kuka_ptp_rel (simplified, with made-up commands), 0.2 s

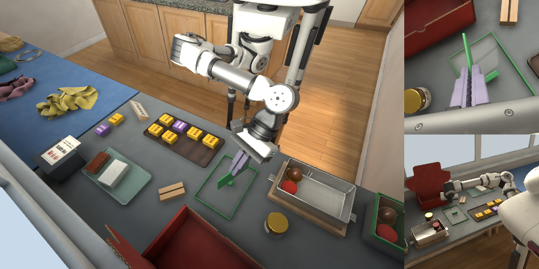R joints 27 114 -84 107 -101 95 100, 761 188 985, 54 -20 -81, -34 -94 0, 3. Torso joints 535. Base. Camera 1029 302 1470, -51 -41 -75, -56 82 -7

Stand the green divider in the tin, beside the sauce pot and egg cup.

PTP_REL {A1 -4.09, A2 0.55, A3 0.60, A4 1.43, A5 1.13, A6 0.59, A7 1.33}
GRIP(0.0)
